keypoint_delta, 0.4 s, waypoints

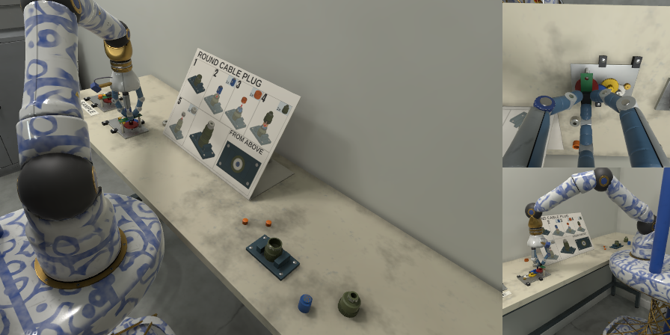R -347 545 968, 3 100 1, -26 0 96, 13, tips 0 -15 146, 14 8 146, -12 7 146. Base. Camera 612, 5 60 80, 100 -9 0

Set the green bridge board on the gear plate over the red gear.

R500507500497500513504500487t500503499i495496497m500500500 B500500500
